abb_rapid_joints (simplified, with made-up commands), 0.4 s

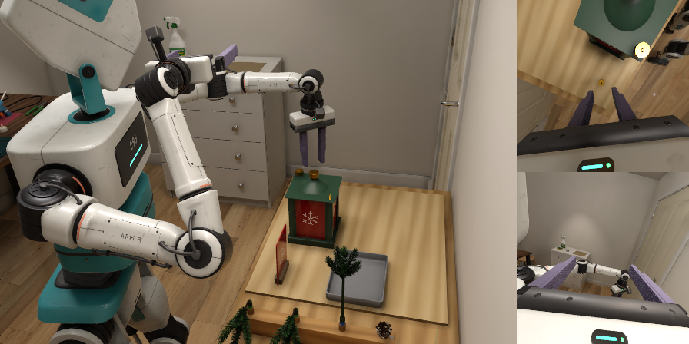R joints 77 13 -30 127 -105 66 22, 311 111 605, 16 98 -7, 98 -16 9, 128. L joints 81 50 -77 67 -98 94 -52, 557 403 163, 1 0 -100, -93 -38 -1, 44. Torso joints 387. Base. Camera 524 -963 924, -9 86 -50, 100 6 -7
T_ROB_R: MoveAbsJ [77.5,13.1,-29.7,127.1,-105.3,66.2,21.9], v10, fine, tool0;
T_ROB_R: g_MoveTo 128.0;
T_ROB_L: MoveAbsJ [81.3,50.2,-76.7,67.3,-97.8,93.5,-51.8], v10, fine, tool0;
T_ROB_L: g_MoveTo 43.7;
Set_torso [386.6];
Set_base [0.0,0.0,0.0];

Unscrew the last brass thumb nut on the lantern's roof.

T_ROB_L: MoveAbsJ [88.4,49.9,-75.6,72.2,-94.9,102.1,-98.1], v200, fine, tool0;
Set_base [-0.1,0.0,0.0];
